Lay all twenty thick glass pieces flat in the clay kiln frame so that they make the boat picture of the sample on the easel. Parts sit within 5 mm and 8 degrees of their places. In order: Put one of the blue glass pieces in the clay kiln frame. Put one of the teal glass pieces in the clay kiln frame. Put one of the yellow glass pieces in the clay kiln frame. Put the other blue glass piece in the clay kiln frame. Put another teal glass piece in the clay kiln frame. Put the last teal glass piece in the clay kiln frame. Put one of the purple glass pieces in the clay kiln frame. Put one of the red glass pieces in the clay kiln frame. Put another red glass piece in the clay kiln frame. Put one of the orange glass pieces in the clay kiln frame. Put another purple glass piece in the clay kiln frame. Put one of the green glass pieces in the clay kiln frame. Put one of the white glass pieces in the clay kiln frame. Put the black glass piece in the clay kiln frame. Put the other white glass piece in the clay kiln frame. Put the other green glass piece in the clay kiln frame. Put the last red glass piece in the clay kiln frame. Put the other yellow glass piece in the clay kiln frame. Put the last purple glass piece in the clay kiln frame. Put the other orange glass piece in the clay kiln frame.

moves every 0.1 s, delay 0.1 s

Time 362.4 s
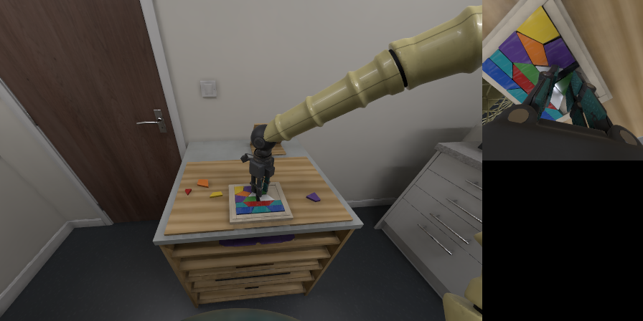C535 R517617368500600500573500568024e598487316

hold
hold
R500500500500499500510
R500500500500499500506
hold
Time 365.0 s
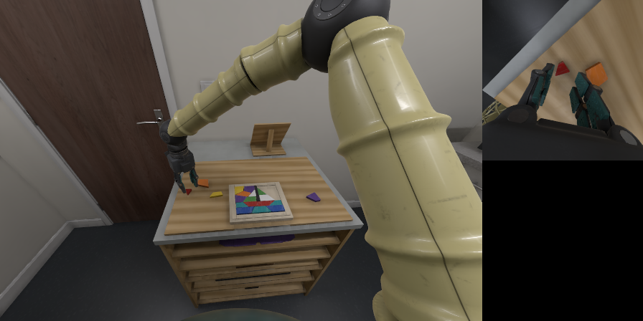C535 R443615373500600500578500563041e536494331

R500500500
hold
R500501500
R500507500500499500500
R500513499
R500516499
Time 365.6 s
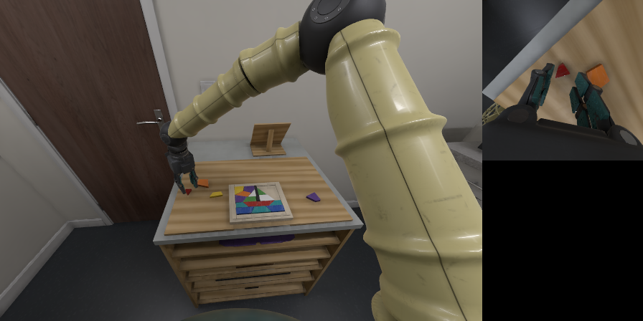C535 R443616373500600500577500563041e536495332

R500514500
R500508500
R500503500
hold
R500500500500500500497
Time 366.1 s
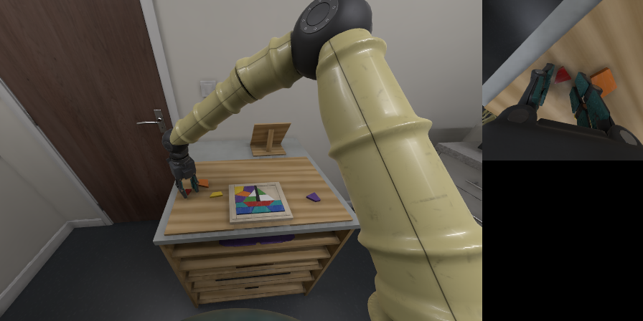C535 R443622373500600500577500564041e534497333

hold
R500500500500500500483
hold
hold
hold
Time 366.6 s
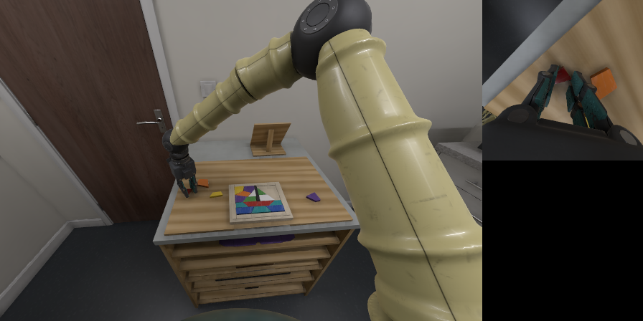C535 R443623373500600500577500564026e534497333

hold
R500500499500500500490
hold
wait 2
R500494500e503499500
R500486500e506496498
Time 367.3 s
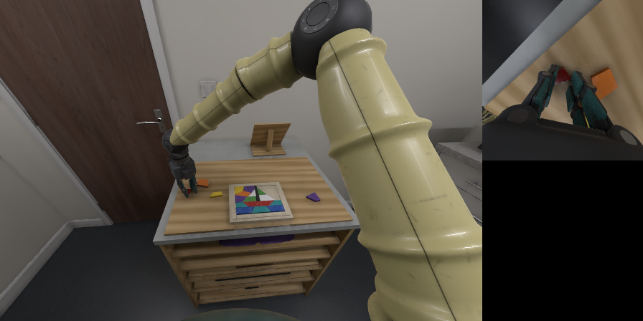C535 R443622373500600500577500564026e534497333

R505475500e512490493
R513469500500499500500e520485490
R532476500e533485491
R550489501500499500500e544487493
R559497501500499500500e549491494
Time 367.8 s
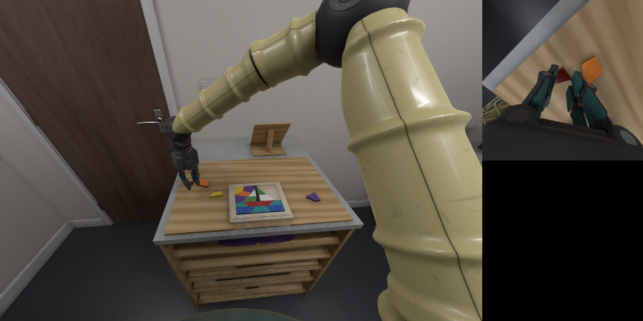C535 R450611373500600500576500564026e544491330

R560499501500498499500e549493493
R559500501e547494491
R559500501499499499500e547496489
R560501501499499499500e548498488
R560500501500498499500e548499487
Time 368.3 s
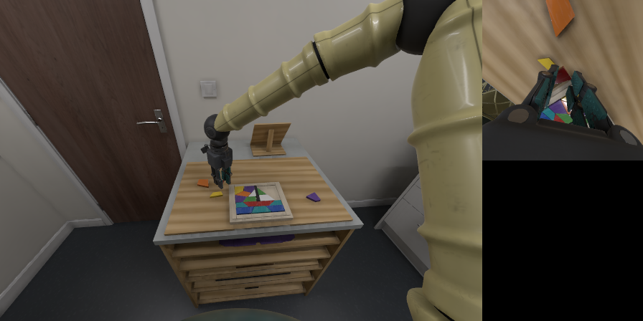C535 R483610373499600500575500566026e571487325

R559500501e548500485
R557501501500499499500e546502484
R551502501
R542503501500499499500
R526507500
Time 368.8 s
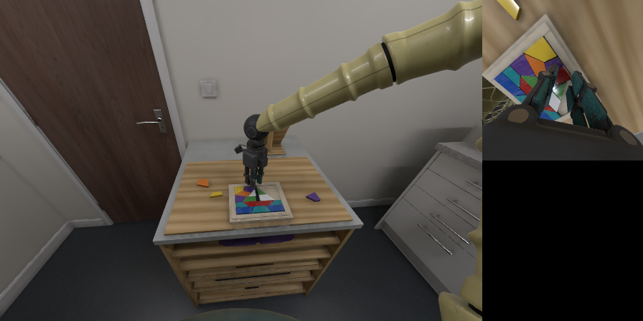C535 R516611374499600500573500568026e600488316

R512509501
R503506501
hold
hold
hold
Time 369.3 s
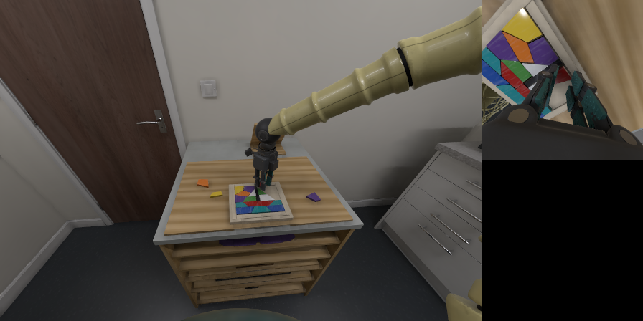C535 R521614374500600500573500568026e601488316

R500503500
R500505500
R499505500
R499505500
R499504499
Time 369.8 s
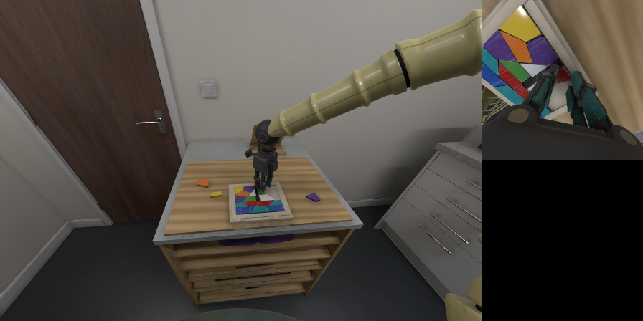C535 R521616374500600500573500568026e600489317

R498502499e502503503
Re503503502
R500501500
R500501500
hold
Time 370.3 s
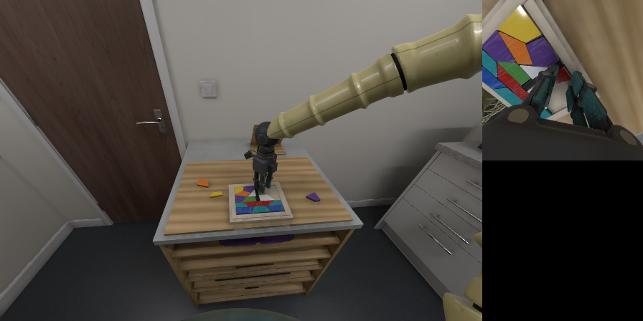C535 R521617374500600500573500568026e601490317

hold
R499500500500500500510
R499500500500500500505
hold
hold
hold
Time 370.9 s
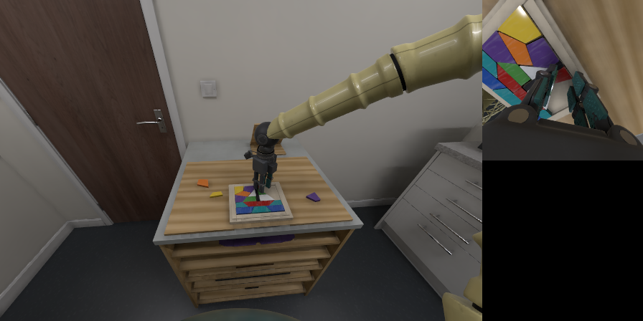C535 R521617374500600500573500568031e601490318

hold
R499493500
R496487499500498500500
R481486498500489500500
R464490497500479500503
R449497496499472500500e477510522
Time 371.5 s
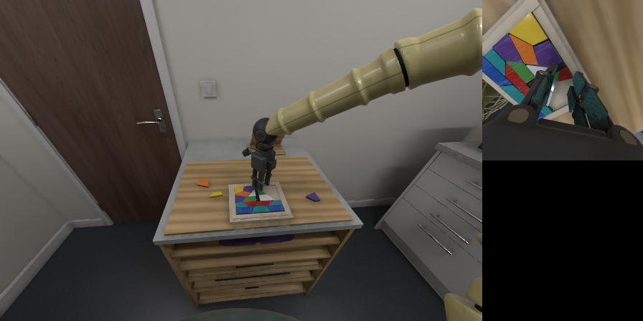C535 R517613374500600501568500574031e600489317

R441501496500467500504e471515528
R439502495500464500500e466516529
R439502494500464500500e465517527
R445503494500466501500e468518525
R454504496500469501500e474518521
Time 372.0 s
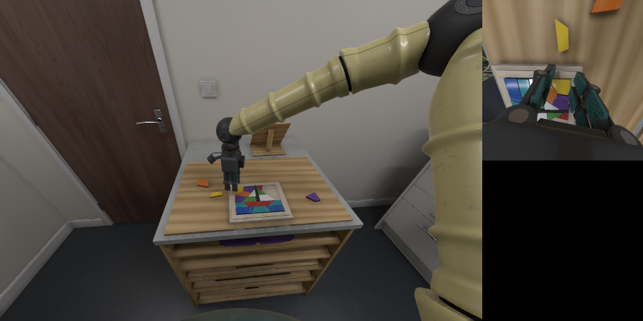C535 R484612371501600500506500600036e579498333

R470505498500479501500
R485507499500490501500
R495505499
hold
R500500500500500500500
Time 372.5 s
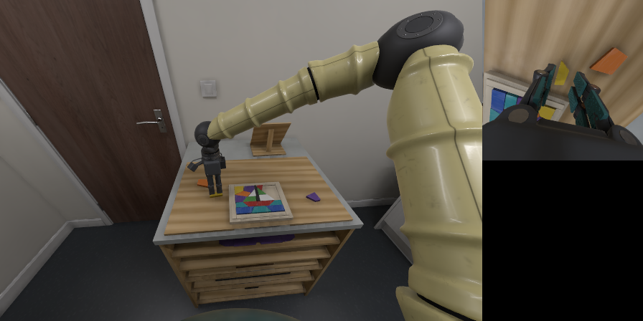C535 R472615370500600500479500598036e574502337

hold
R500501500
R500507500
R500513500
R500516500
